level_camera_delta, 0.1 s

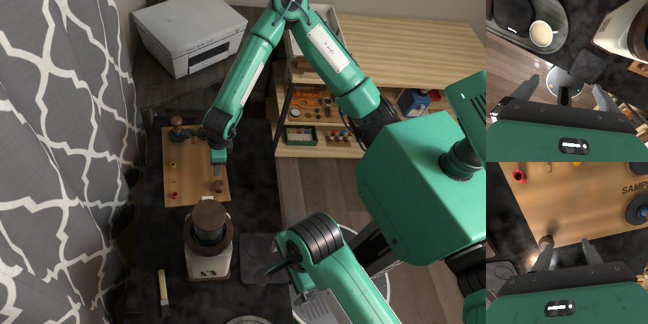R -1 903 593, -1 100 1, -10 -1 100, 60. L 165 710 191, 0 100 0, -35 0 94, 110. Camera 1000, 8 83 55, 100 -10 0

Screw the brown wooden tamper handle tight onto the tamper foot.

R508507464499499500500 L500500500500500500500
